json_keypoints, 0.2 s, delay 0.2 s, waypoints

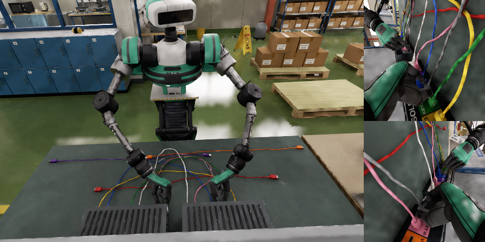R 624 -55 46, 69 0 -72, -8 99 -8, 3, tips 17 35 124, 16 60 125, 7 45 63, -10 43 55, -22 42 51. L 622 181 46, 71 -1 -71, 8 99 7, 2, tips 17 -35 124, 15 -61 126, 7 -45 63, -10 -43 56, -22 -42 51. Base. Camera 1079 38 795, -81 0 -59, 2 100 -3
{"right": {"points": [541.2, -54.7, 132.3, 625.2, -66.3, 46.6, 623.5, -43.8, 44.9], "thumb": [16.9, 35.1, 123.9], "index": [16.1, 60.3, 125.1], "middle": [6.9, 45.1, 62.7], "ring": [-10.3, 43.5, 55.3], "little": [-21.9, 41.8, 50.8]}, "left": {"points": [537.7, 181.9, 130.8, 623.3, 192.2, 46.6, 621.5, 170.2, 45.0], "thumb": [17.0, -35.5, 124.0], "index": [15.5, -60.5, 125.5], "middle": [6.9, -44.6, 62.8], "ring": [-10.5, -43.2, 55.7], "little": [-21.9, -41.8, 50.9]}, "base": [0.0, 0.0, 0.000]}

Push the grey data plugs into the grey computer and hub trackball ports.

{"right": {"points": [548.1, -59.6, 132.0, 632.6, -66.4, 46.4, 630.7, -46.3, 45.4], "thumb": [18.6, 66.5, 109.3], "index": [21.5, 29.8, 109.5], "middle": [6.8, 44.6, 63.1], "ring": [-10.2, 42.4, 55.8], "little": [-21.1, 41.0, 51.7]}, "left": {"points": [543.6, 182.8, 130.0, 629.1, 192.2, 45.8, 627.3, 172.4, 44.1], "thumb": [18.2, -67.4, 108.7], "index": [22.3, -27.3, 109.0], "middle": [6.8, -44.2, 63.3], "ring": [-10.6, -42.8, 55.8], "little": [-21.4, -41.8, 50.9]}, "base": [0.3, 0.0, 0.000]}
